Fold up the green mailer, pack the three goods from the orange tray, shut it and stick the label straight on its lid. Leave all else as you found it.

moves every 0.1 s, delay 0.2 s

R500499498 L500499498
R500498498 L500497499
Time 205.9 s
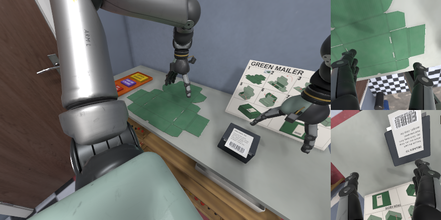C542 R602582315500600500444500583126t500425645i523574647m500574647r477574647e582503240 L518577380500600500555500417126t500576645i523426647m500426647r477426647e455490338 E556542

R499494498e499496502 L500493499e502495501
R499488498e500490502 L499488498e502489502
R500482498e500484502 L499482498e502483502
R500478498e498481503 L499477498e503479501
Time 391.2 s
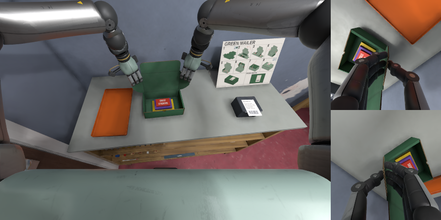C557 R532613380488599506456500410000t500490644i523505646m500505646r477506647e585523317 L461613372511599509437500578000t500509645i523495646m500494646r477491647e404524312 E500557

R496499492501519501500 L506500493502482500500
R495499492501519501500 L506500493502482500500
R494499492502518501500 L507500493502482500500
R494500492502518501500e499501500 L507501493502481500500t500485493i500507497m500510496r500509496e508496503
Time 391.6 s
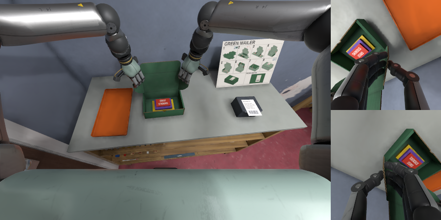C557 R530613377489599512433501426000t500489644i523505646m500505646r477506647e589525317 L463613370508599514419499558000t500509645i523495646m500494646r477492647e403525312 E500557

R495500492502518501500 L508501494502481500500e510491502
R494499493502518501500 L508500494503482499500e510494503
R494500493502518501500 L507500495503482499500
R493500493503518502500 L507501495503482499500
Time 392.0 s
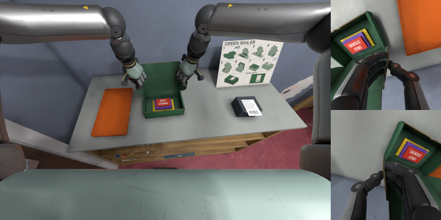C557 R528614374492598517415502447000t500489644i523505646m500505646r477505647e590525316 L466614368504598519406497533000t500509645i523495646m500494646r477492646e405523312 E500557

R493500493503518502500 L507501495503482499500e510498504
R494501494503518502500 L508501495503482499500e513492503
R493501494503518503500e493498502 L508501496504482498500e512495503
R494501494503517503500e493493501 L507502495505483498500e509499503
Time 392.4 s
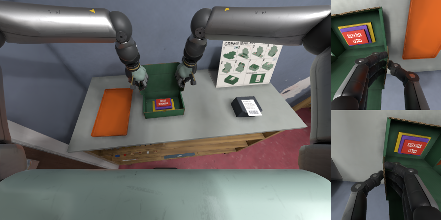C557 R526614372495597523404502472000t500489644i523505646m500505646r477505647e590526317 L468614366500597523400498506000t500509645i523495646m500494647r477492646e407522313 E500557

R494501493505516503500e495496501 L506503494506484499500e509503505
R495504489509514503500 L506505491509486499500e507505505
R497507486513510503500 L505508488513490500500e506505504
R499509483516505503500 L504511485516495501500e507504504
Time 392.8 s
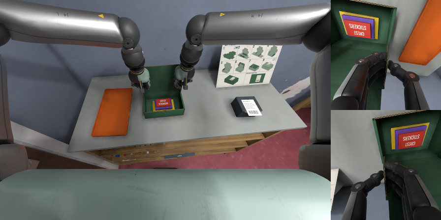C557 R524615370498595531400498498000t500489644i523505646m500505646r477505646e588525317 L471615364495595530402501481000t500509645i523495646m500494646r477492646e411521315 E500557

R501512482517502503500 L503514483518498501500e514499505
R501517480518500503500 L502518481519500501500e523498507
R502519481517499503500 L501521482517501501500e528505510
R501513487511499502500 L501515488511501501500
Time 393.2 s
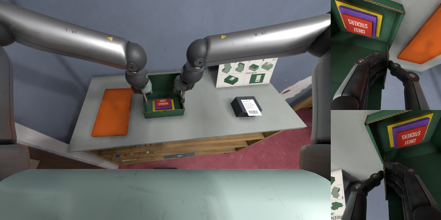C557 R523620364496585552400493504000t500489644i523505646m500505646r477504646e592528317 L473619358492585552404507474000t500509645i523495646m500494646r477492646e415521316 E500557

hold
Lr500507498
hold
hold
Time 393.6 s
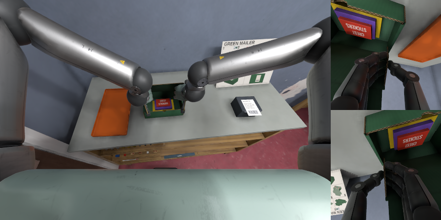C557 R524624360494577563400490502000t500489644i523506646m500505646r477504646e593532318 L473624354492578563403509476000t500509645i523495647m500494646r477493646e423521319 E500557

L500499499500500500500
hold
hold
hold
L500499499500500500500
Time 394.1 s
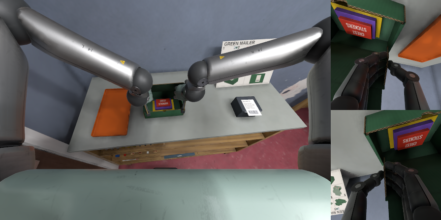C557 R524624360494578563400491502000t500489644i523506646m500505646r477504646e593532317 L473623354492577563403509476000t500509645i523495647m500494647r477493646e423521319 E500557

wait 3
Lt500485493r500506497
L500501499t500493497i500503499m500505498r500503499
L499502500499500500500t500501500i500499500m500500501r500500501
L499503500m500499500r500499500
Li500499500
Lt500500499i500499500m500499499r500499499
Lt500501500i500498500m500498500r500498500
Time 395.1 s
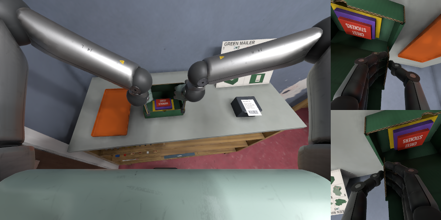C557 R524624360494578563400491502000t500489644i523506646m500505646r477504646e593532318 L473624354492578562403509476001t500511645i523494647m500493647r477491647e423522319 E500557

Lt500505500i500494500m500494500r500494500
Lt500509499i500489500m500491500r500492500
Rt500515493i500495498r500494497 Lt500511499i500489500m500491500r500492500
Lt500509499r500495500
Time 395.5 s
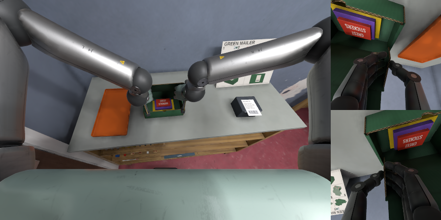C557 R524624360494578563400491502000t500489644i523506646m500505646r477504646e593532317 L473624354492578562403509476005t500514645i523492647m500491647r477489647e423522319 E500557

Lt500503500
Lt500499500i500499500m500498500
Lt500497500
hold
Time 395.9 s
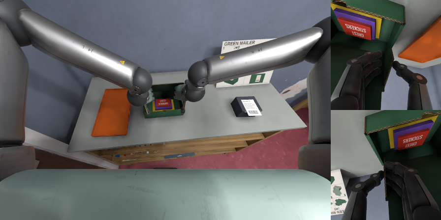C557 R524624360494578563400491502000t500490644i523506646m500505646r477504646e593532317 L473624354492578562403509476023t500523645i523481647m500482647r477482646e423522319 E500557

L500495492e506490498
L500489482e515478495
L502485476500502501500e513477494
L503484475498504502500e509479492
L504484480495510504500e496479489
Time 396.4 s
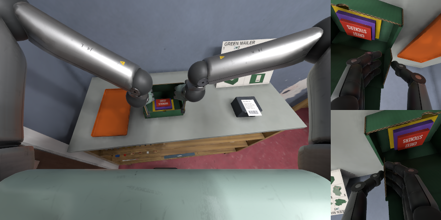C557 R524624359494578563400491502000t500489644i523506646m500505646r477504646e593532317 L473622351492578562403509476022t500521645i523481647m500481647r477481646e426517318 E500557

L505484486492518507500e480483487
L506484490490523509500
L507483491490525509500
L508483492490525509500
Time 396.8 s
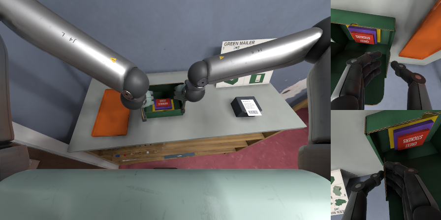C557 R524624360494578563400490502000t500490644i523506646m500505646r477505646e592532317 L475616342497581558400502492022t500521645i523481647m500481647r477481646e424508313 E500557

L508483492489525509500t500501500i500499500m500499500r500499500
R500501498501500500500 L511478489491525509500t500504500i500495500m500496500r500496500
R499502497502500500500 L514472486493525509500t500508500i500492500m500492500r500492500e499482486
R500503496503500500500 L517468484494526510500t500509500i500491500m500491500r500491500e504478485
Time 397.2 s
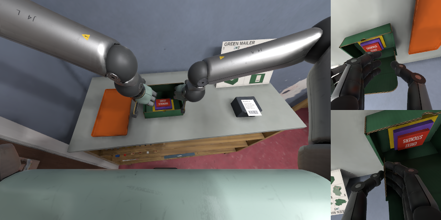C557 R524624360494578563400491502000t500490644i523506646m500505646r477505646e593532317 L479609339504589545405490530022t500521645i523481647m500481647r477481646e414504308 E500557

R500503495503500500500 L518465484495527510500e506479485
R500503496503500500500m500492496r500493498 L517471498493525508500e506487492
R500503496503500501500 L515479521490523507500m500499500
R500504497503500501500 L514487538488522506500
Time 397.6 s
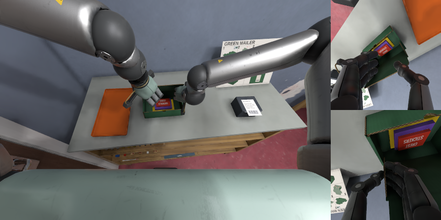C557 R524625359494575566400491502000t500490644i523506646m500505646r477505646e592533318 L485595332507594535426482565038t500529645i523473647m500473647r477473647e414495301 E500557

R500504497503501500500 L513491547488521506500
R500503497502501500500 L516499546489521506500
R500502498 L521510540489523506500e555509518
L524519530491522506500
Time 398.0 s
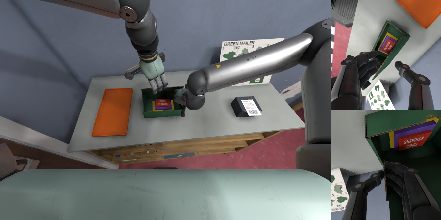C557 R524626358494572569401490501000t500490644i523506646m500505646r477505647e591534319 L492589346506598516454488588041t500530645i523471647m500472647r477471647e422495304 E500557

L524525520494520504500
R500500499500500500500 L517525508497514502500
L506520497
L500511493
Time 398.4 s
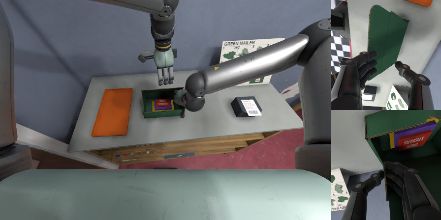C557 R524626357493571570401489501000t500490644i523506646m500505646r477505647e590535319 L501597359501600500485500599041t500530645i523471647m500472647r477471647e444501311 E500557

L498504495
L499501498
hold
hold
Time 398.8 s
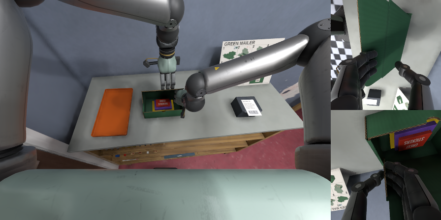C557 R524627357493571570401490501000t500490644i523506646m500505646r477505647e590535319 L503602358500600500490500599041t500530645i523472647m500472647r477471647e447504313 E500557

Rt500513494
Rt500507498i500497499m500496499r500496499
Rt500499500i500501500m500500501r500500501
R500500500m500501500r500501500
Ri500501500
Rt500500499i500502500m500501499r500501499
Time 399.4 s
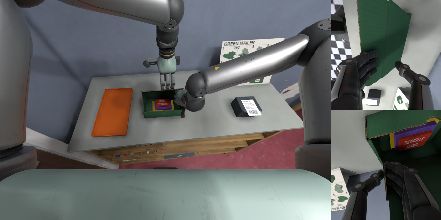C557 R524627357493571570401490501000t500489645i523506646m500506647r477506647e590535319 L503603358500600500490500599041t500530645i523472647m500472647r477471647e446504313 E500557

Rt500499500i500502500m500502500
Rt500495500i500506500m500506500r500506500
Rt500490500i500510500m500511500r500513499
Rt500489500i500509500m500510500r500511500 Li500499499
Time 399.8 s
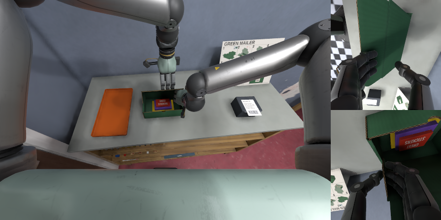C557 R524627357494571570401490502003t500487644i523508646m500507646r477508647e590535319 L503603358500600500490500599041t500530645i523472647m500472647r477471647e446504313 E500557

Rt500490500r500506500
Rt500496500r500502500
Rt500501500
Rt500504500i500501500 Li500498501
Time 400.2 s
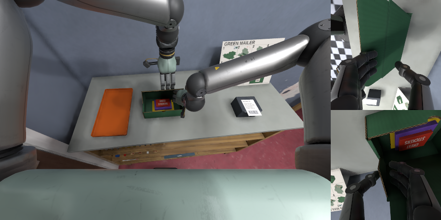C557 R524627357494571570401489502023t500477645i523517646m500517646r477518647e590535319 L503603358500600500490500599041t500530645i523472646m500472647r477471647e446504313 E500557

R499499498t500504500
R500496491
R503490481
R511488476
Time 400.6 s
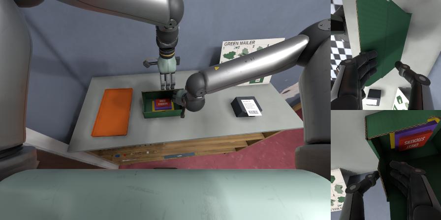C557 R524627357494571570401489502023t500478645i523518646m500518646r477519646e590535319 L503603358500600500490500599041t500530645i523471646m500472647r477471647e446504313 E500557

R522492478t500499500i500502500m500502500r500501500
R533499486t500496500i500505500m500505500r500505500e539500482
R542506495499501501500t500492500i500508500m500508500r500508500e561511469 L500499499500500501500
R537507501493503506500t500490500i500510500m500510500r500510500e568514459
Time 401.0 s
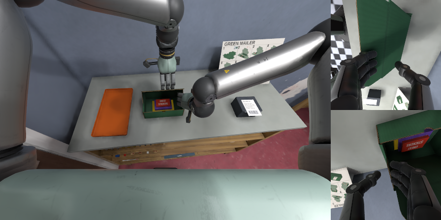C557 R531623348493571570401489501023t500479645i523519646m500519646r477519647e594532317 L503603358500600500489500599041t500530645i523471647m500472647r477471647e447504313 E500557

R523504504485505512500t500488500i500511500m500511500r500511500 Li500500501
R511501506480507516500t500488500i500512500m500512500r500512500
R507499507478507518500t500488500i500512500m500512500r500512500
R507499507478507518500t500487500i500512500m500512500r500512500 L498500499i500499500
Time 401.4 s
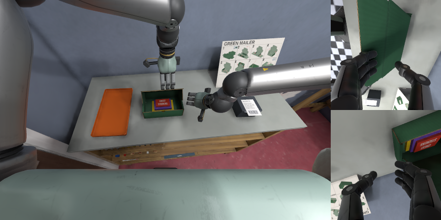C557 R544626349488580559403478510045t500468645i523531646m500531647r477531647e617536302 L503602358499600500490500599041t500530645i523471647m500472647r477471647e446504313 E500557

R509500508478508518500t500487500i500512500m500512500r500512500
R510502508478508518500t500487500i500512500m500512500r500512500
R509502507478507518500t500487500i500512500m500512500r500512500
R508502507478507518500t500487500i500512500m500512500r500512500e502506499 L503500499
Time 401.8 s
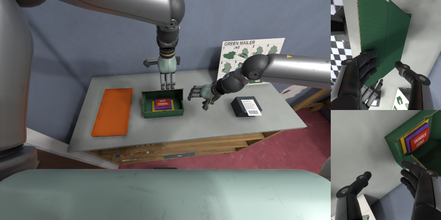C557 R547627352470590533414460531073t500454645i523545647m500545647r477545647e628538291 L503603358499600500490500599041t500530645i523472647m500472647r477471647e447504313 E500557

R507502507479508518500t500487500i500511500m500512500r500512500e499506502 L509499499i500499499
R506503507479508517500t500488500i500511500m500511500r500511500 L513499499
R505503507478508517500t500489500i500511500m500511500r500511500 L515500499
R500504508478507518500t500490501i500512500m500510500r500510500 L514499500
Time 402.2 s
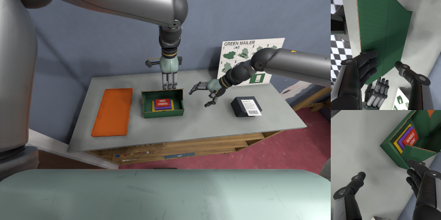C557 R551628355449585509431453555102t500440645i523559647m500560647r477560647e630541289 L506602358499600500490500599041t500530645i523472646m500472647r477471647e449504313 E500557

R494507510478507518500t500493501m500509500r500509500 L514500500500501499500
R490509512478508518500t500495501i500505500 L514500500
R486509512479508518500t500495499r500502500 L514500500i500499501
R484509511479508518500 L510499499501500500500
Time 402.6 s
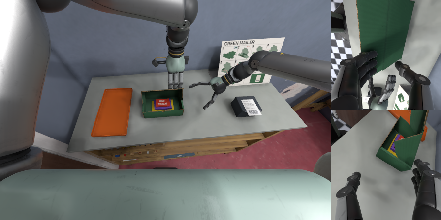C557 R550630359428569490451459577126t500429646i523573647m500573647r477573647e626548295 L513602359500600499490500600041t500530645i523472646m500472647r477471647e454505313 E500557

R483509511479508517500 L504499498
R483510511479508517500
R482510511479508518500 L498499498500500500500
R483510511479508518500
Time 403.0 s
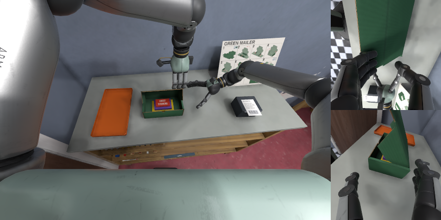C557 R543634365411543482470476592126t500425645i523574647m500574647r477574647e616561303 L516602359500600500491500600041t500530645i523471647m500472647r477471647e458506312 E500557

R483510511478508518500
R487508507484506513500
R494503501493503506500
hold
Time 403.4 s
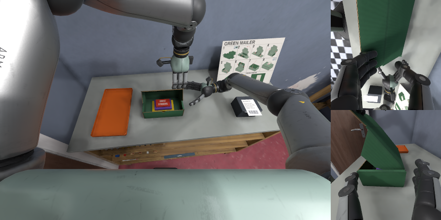C557 R536638370402512484484502599126t500425645i523574647m500574647r477574647e602578308 L516602359500600500491500600041t500530645i523471647m500472647r477471647e459506312 E500557

R499498498
hold
hold
hold
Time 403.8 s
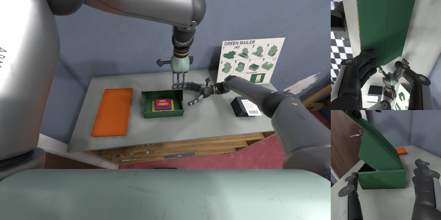C557 R536638370402509485485504599126t500425645i523574647m500574647r477574647e599582309 L517602359500600500491500600041t500530645i523472647m500472647r477471647e459506312 E500557

R497498499 L497500499
R497498499
L498500499
Li500499499
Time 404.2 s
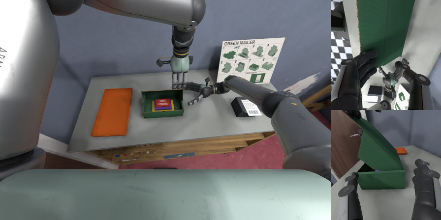C557 R535638370402509485485504599126t500425645i523574647m500574647r477574647e599582309 L516602359500600500491500600041t500530645i523472647m500472647r477471647e459506312 E500557

hold
R498499498
R491499497 Li500499500
R484499496500501500500
R481500496 Li500499501
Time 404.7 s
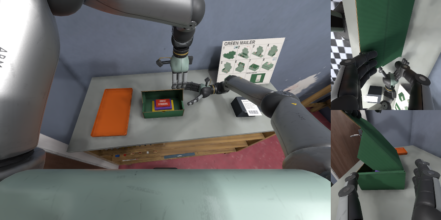C557 R535639370402509485485504599126t500425645i523574647m500574647r477574647e599582309 L516603359500600500491500600041t500530645i523472646m500472647r477471647e459506312 E500557

R482500496
R481499496500501500500
R482499496t500502500i500498500m500498500r500499500 L499501498
R489499497i500499500m500499500 L500506491500501500500
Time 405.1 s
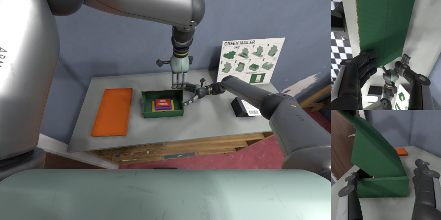C557 R527639369401509486486504599126t500425645i523574647m500574647r477574647e599584308 L516602359500600500491500600041t500530645i523471647m500472647r477471647e459506312 E500557

R495498498t500505502i500498501m500498501r500498501 L501511484500502500500
R498499498499499499500t500501500i500499500m500500499r500500499 L501514482
Rt500501500m500499500r500499500 L501516484
R499498498500499500500t500506502i500498501m500498501r500498501 L500519486
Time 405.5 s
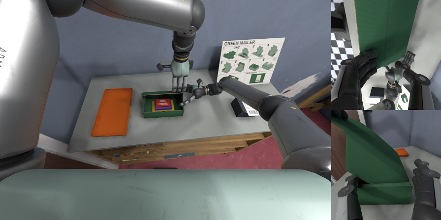C557 R523639369401509486487504599126t500428646i523572647m500572647r477572647e599585307 L517606355499600500492500600041t500530645i523472647m500472647r477472646e458507313 E500557

R499497499t500513504i500495502m500495502r500495502 L499521488502500500500m500499500e500507504
Rt500518505i500492503m500492503r500492503 L499519491509500501500
Rt500516504r500490503 L499516493516500501500
Rr500490503 L499512494519501501500m500497501r500497501
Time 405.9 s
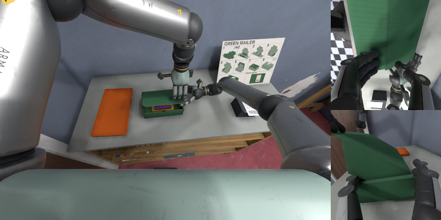C557 R523640368402509485485503599123t500430646i523569648m500570648r477572647e598585308 L517613350500600502492498600039t500530645i523473646m500473646r477474646e456509314 E500557

Rt500512503m500494502 L499510496520501502500i500496501m500496501r500496501
Rm500493502r500491503 L499510499520500502500m500496501r500497501
Rt500511502i500498500m500492502r500490503 L499512502519500501500i500495502m500497501r500499501
L498515508512500500500r500501500
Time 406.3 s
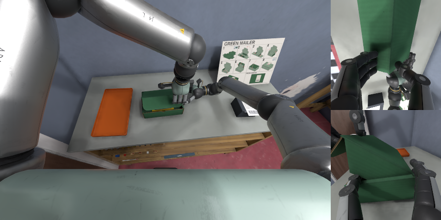C557 R523639369402509485485503599118t500434648i523564650m500569648r477571648e598585308 L518617349497596529493471596041t500530645i523473646m500472646r477471646e457507313 E500557

R499499498 L497516512m500501500
R502499498499496500500t500510501i500499499m500491502r500488503 L497512509501500500500e500515508
R506499498499491500500 L497506504t500496499i500504499m500503499r500502499
R508497498499489500500 L497503502t500494499i500505499r500502500
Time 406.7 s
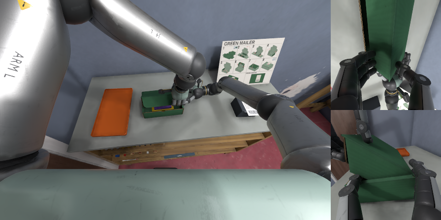C557 R523640369402509484485504599115t500436648i523562650m500569648r477570648e597585308 L517623353497591541493459591044t500531645i523469647m500470647r477471647e461510314 E500557

R509497498499489500500t500504501i500502500m500492502r500490503 L497504501
Rt500501500i500504499m500497501r500494501 L497508502499500500500
R501498497500497500500t500500499i500502499m500500499 L498510504i500502499r500503499
Rt500489496i500506497m500506497r500502498 L498511506498499500500m500502500
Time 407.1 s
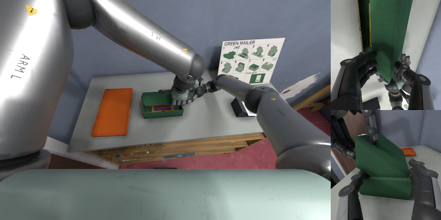C557 R527639369405509471471505596104t500441649i523562649m500562650r477566649e586582314 L517624353497591541494459591041t500530644i523471647m500471646r477471646e461512315 E500557

Rr500502498 L498512506i500503499e498516507
L498508504499500500500r500503500
Rt500495499
Rr500498500 Lm500503500
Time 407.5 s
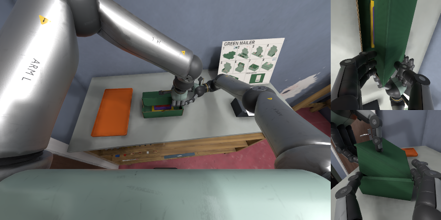C557 R527639369405508469470505595116t500433646i523567647m500567647r477571646e584582315 L517628355497592539493461592039t500528644i523471646m500471646r477472646e461516317 E500557

Rr500497500 L499499499
Rr500496501
hold
R499498498 Li500502500
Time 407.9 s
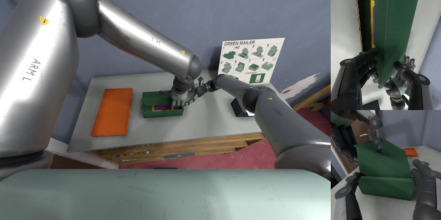C557 R527639369405508469470505595121t500430645i523568646m500568647r477571645e584582315 L517628355497592539493461592039t500528644i523471646m500472647r477472646e460517317 E500557

Rr500496502
Rr500495502 L498502501t500499500i500501500m500501500r500502500
R499499497 L497507502499500500500t500500501r500501500
R500499497500500499500 L496511502
Rr500494502 L497512499503499500500t500501501i500501500m500501500
Rr500493502 L498510494507499500500e503513504
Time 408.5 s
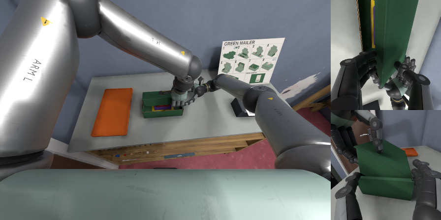C557 R527639369405508469470505595121t500430645i523568646m500568647r477571646e585582315 L517629355497592538493462592039t500528644i523471646m500471647r477471647e460517318 E500557

R499499497 L499508490507500501500i500501500e503513504
Rr500493502 L499505491505500501500t500498500e503511503
Rr500492503 L499503494502500500500t500494499r500503500
L499501497t500492498
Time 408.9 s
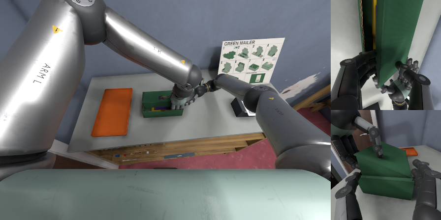C557 R527639369405509469470505595121t500430645i523568646m500568647r477570646e585581315 L517633353497590544493456589044t500532645i523471647m500471647r477471647e462521319 E500557

hold
Lm500502499r500504499
Rr500496501
Lm500503499
